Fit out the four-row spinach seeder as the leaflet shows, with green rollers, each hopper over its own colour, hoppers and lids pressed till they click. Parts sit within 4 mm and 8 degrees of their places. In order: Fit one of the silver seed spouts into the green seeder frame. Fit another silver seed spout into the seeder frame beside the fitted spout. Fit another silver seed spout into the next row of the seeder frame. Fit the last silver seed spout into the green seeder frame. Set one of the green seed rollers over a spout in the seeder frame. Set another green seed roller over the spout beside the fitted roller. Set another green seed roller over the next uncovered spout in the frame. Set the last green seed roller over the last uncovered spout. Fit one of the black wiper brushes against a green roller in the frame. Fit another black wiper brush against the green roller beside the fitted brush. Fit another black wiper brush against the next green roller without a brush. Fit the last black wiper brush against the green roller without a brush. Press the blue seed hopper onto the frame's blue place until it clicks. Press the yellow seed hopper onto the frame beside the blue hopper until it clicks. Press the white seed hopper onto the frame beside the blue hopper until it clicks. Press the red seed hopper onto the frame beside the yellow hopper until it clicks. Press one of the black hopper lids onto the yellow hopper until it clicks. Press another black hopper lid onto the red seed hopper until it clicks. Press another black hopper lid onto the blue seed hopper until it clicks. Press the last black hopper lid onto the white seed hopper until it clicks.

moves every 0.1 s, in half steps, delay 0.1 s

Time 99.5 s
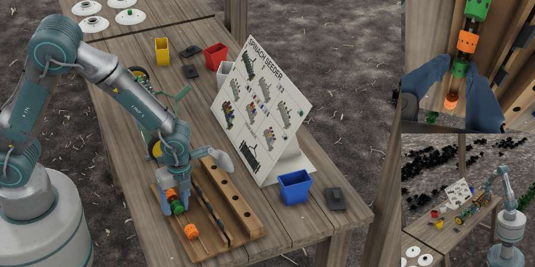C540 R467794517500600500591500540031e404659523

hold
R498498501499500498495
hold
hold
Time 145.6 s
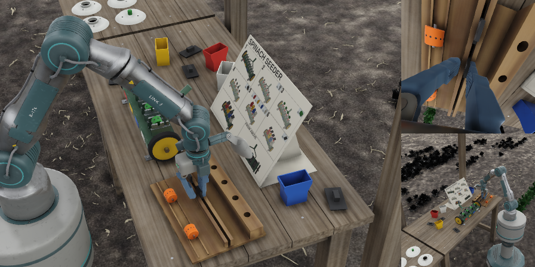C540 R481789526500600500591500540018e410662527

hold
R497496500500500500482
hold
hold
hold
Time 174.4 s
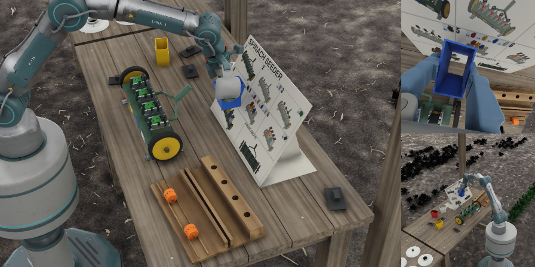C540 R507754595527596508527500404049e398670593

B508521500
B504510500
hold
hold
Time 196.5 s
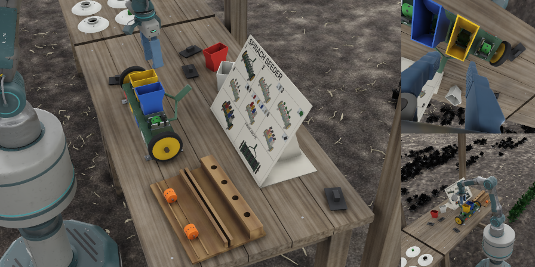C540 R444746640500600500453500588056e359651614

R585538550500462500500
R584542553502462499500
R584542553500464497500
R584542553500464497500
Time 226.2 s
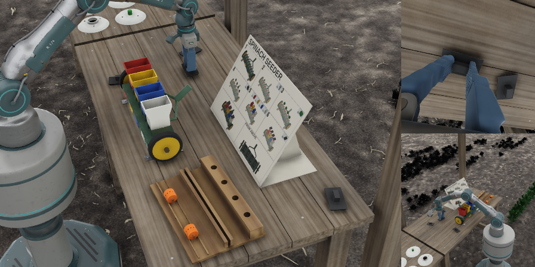C540 R471791698500600500474500597030e398689651

R487432482500486500500
R480440465500474500500
R475444454500468500500
R472444451500466500500
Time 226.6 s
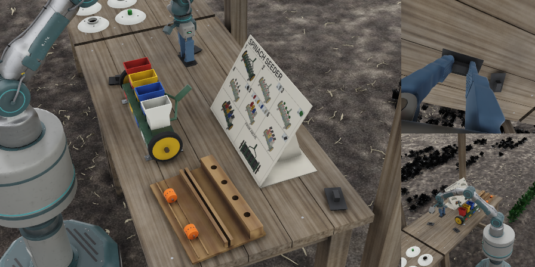C540 R468778693500600500462500592030e393681647

R474442450498464501500
R474440450498464501500
R472442451498464501500
R471444449500464500500
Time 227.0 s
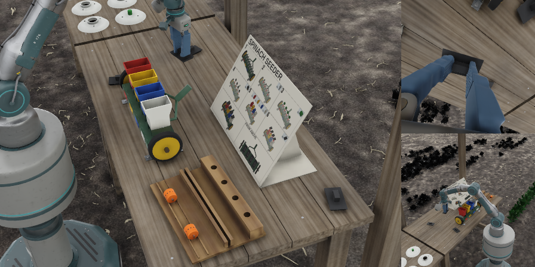C540 R462766683500600500438500579030e386671639

R471444449500464500500
R470446448498464501500
R470452445498466501500
R469456443498466501500
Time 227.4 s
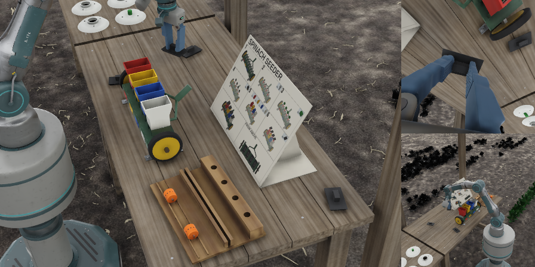C540 R456755672500600501419500559030e377662631

R468458442497464500500
R467460440497464500500
R464464440500464500500
R465470437500464500500
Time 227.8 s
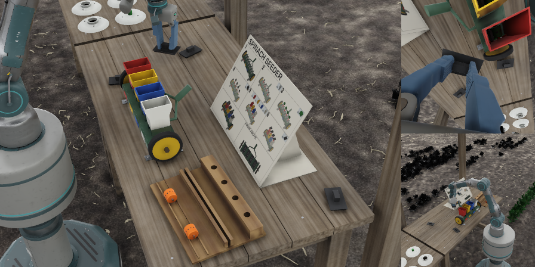C540 R450747660500600500407500536030e368656623

R465472437498464501500
R465474434498464501500
R465478434498464501500
R462482434497466500500
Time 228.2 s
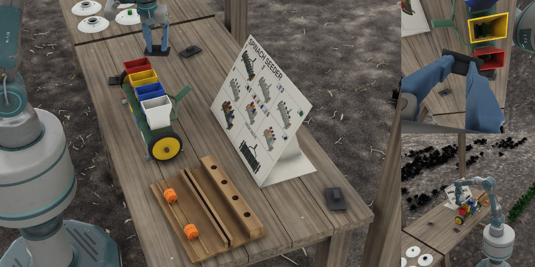C540 R443742646500600501400500509030e358651616

R463490435497466500500
R466500438500464500500
R470512445500466500500
R473520453498470501500
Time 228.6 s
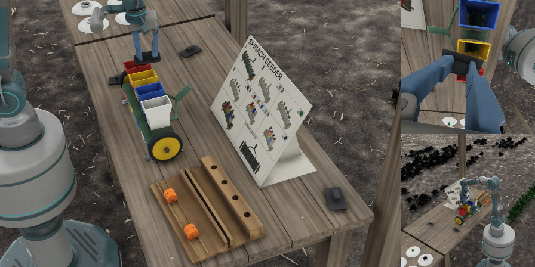C540 R435741632500600501402500483030e349648610

R478518466497478500500
R485514479497486500500
R492506489
R497500495500498500500
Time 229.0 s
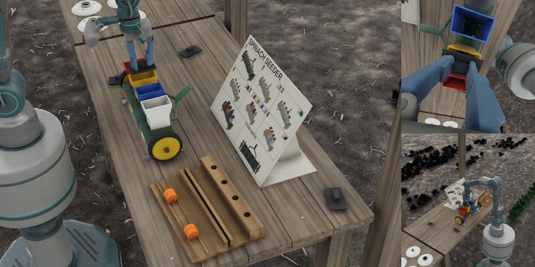C540 R432745626500600500405500468030e345647608

hold
hold
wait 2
R497498502
hold
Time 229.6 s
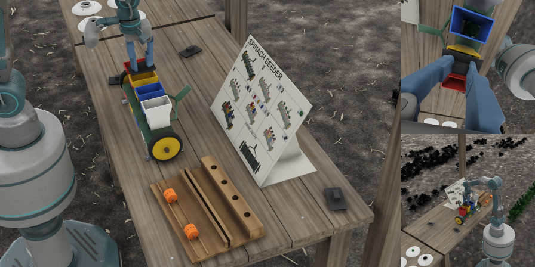C540 R432745626500600500405500468030e345647608

hold
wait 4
R498506501
R498514501
R498520501
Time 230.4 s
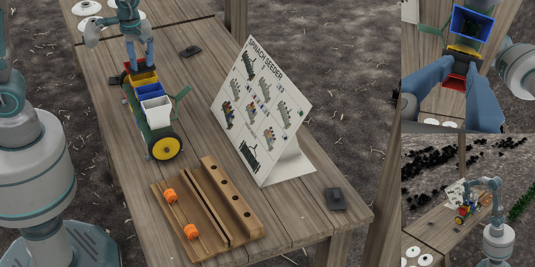C540 R432746626500600500405500468030e345647608

R497518500
R497516500
R497512500
R497512500
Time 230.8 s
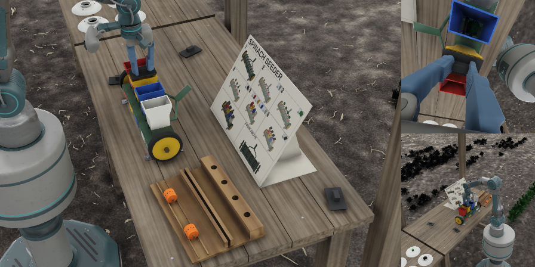C540 R432750626500600500405500468030e347648608

R497514500
R497516500
R497520500
R497526500
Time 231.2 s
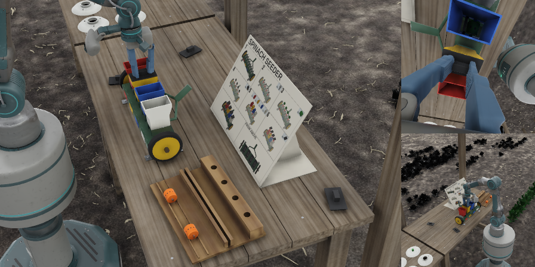C540 R432752626501600500405501468030e348648608

R497530500
hold
hold
R497514500
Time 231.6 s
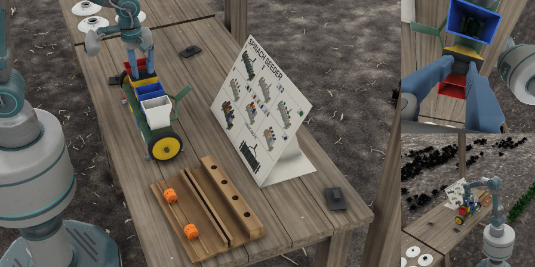C540 R432753626501600500405501468030e348648609

R498498501500500500500
R498494501
hold
hold
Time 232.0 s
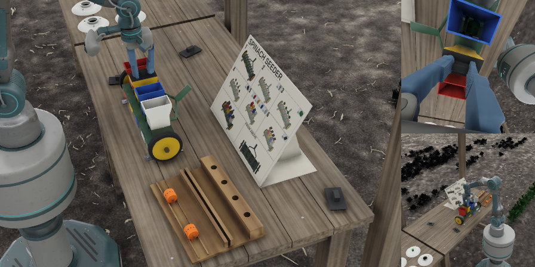C540 R432753626501600500405501468030e348648608

R498498501
R498500501
R498502501
hold
hold
R498502501500500500513
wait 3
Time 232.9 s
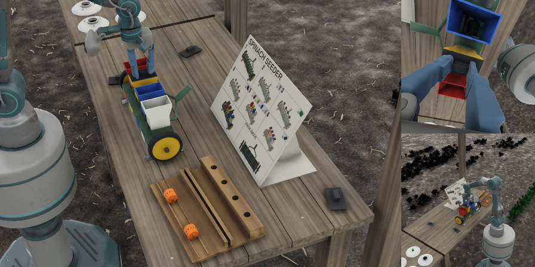C540 R432753626501600500405501468040e348648608

hold
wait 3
R494492499
R492480499
R492458499
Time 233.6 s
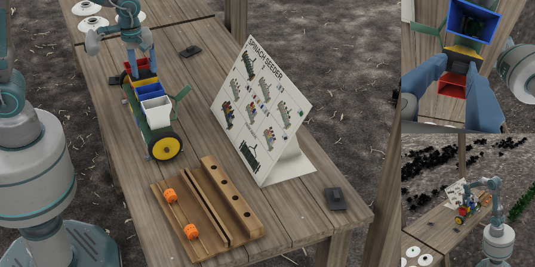C540 R431752626501600500405500468044e347648608

R491442504
R479446532500504500500
R463464566500508500500
R454492587500508500500
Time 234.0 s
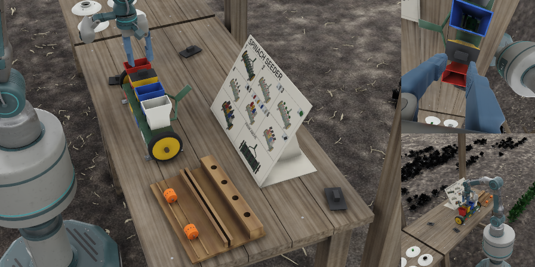C540 R428742630501600500405501470044e342647608

R449516593501508502500
R449534593501510502500
R449544591501510502500
R451552587503510500500
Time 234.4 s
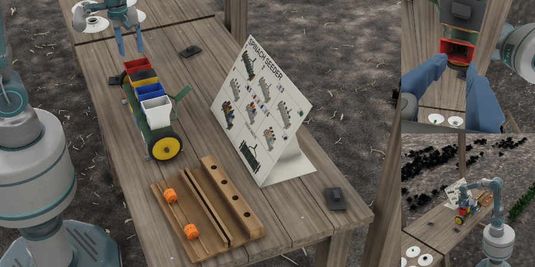C540 R419746650501600499403501477044e340647610

R455562581503510500500
R458572575503510500500
R461580570503508500500
R464586563501508502500
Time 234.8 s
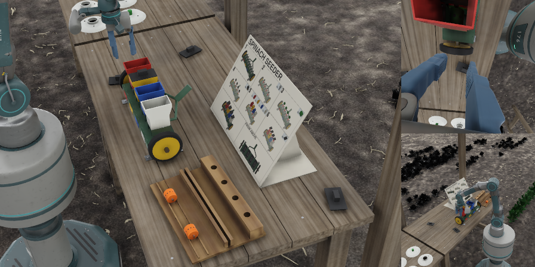C540 R410760667501600499401501484044e344648616

R465586562501510502500
R468584558503510500500
R470576551503508500500
R478556538503506500500
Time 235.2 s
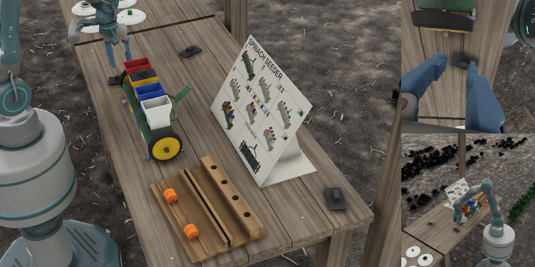C540 R403778680500600499400500491044e352651628

R486536525
R493516510
hold
R499498498
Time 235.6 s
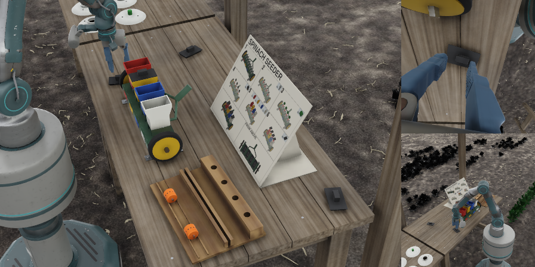C540 R401785685500600500400500493044e355654635

R499498498
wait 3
R499498496
hold
R500498497
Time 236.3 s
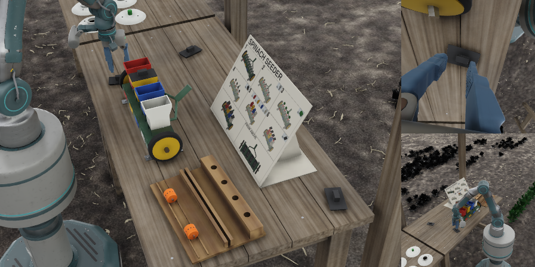C540 R401785685500600500400500493044e355654634

hold
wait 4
R495504496
R493510493
R494516495
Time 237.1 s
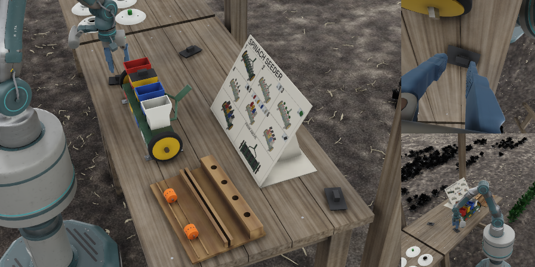C540 R401786685500600500400500493044e355654634

R499520498
R500530500
R499536498
R502528499
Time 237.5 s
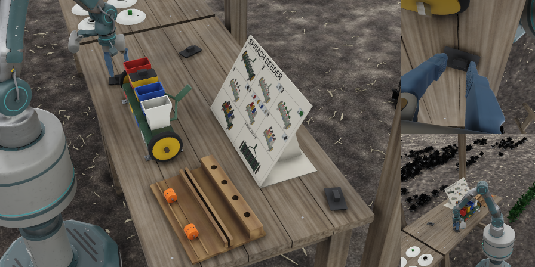C540 R400791684500600500400500493044e357656637

R503518498
hold
hold
hold
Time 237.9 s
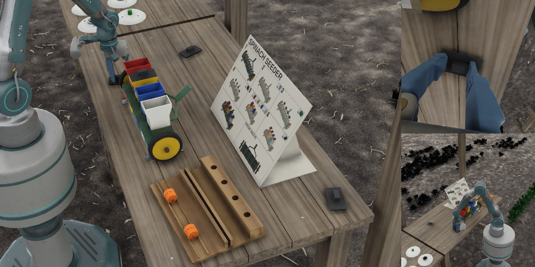C540 R401795684500600500400500493044e360658640

R500498500500500500460
R500498500500500500460
R499498498500500500460
R499498498500500500466
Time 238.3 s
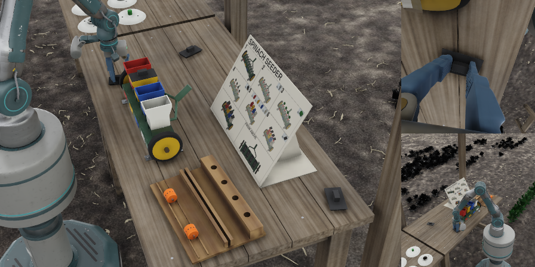C540 R401795684500600500400500493031e360658640

hold
hold
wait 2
R499486498
R499472498
